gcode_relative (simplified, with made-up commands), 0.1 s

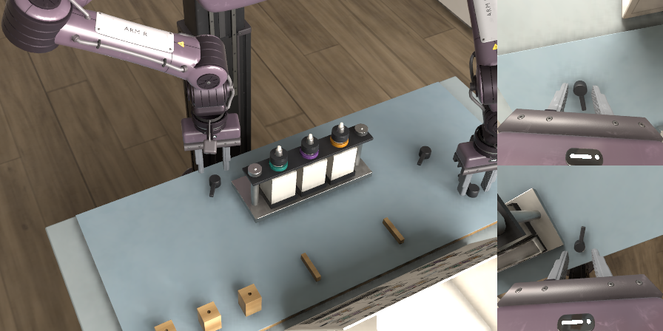R 334 -207 925, 0 0 -100, -33 -95 0, 41. L 602 264 884, 0 0 -100, -26 -97 0, 42. Base. Camera 1178 -545 1933, -60 30 -74, 45 89 -1

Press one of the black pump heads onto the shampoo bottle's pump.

T2 G91 G1 X-0.5 Y-0.2 Z-3.1
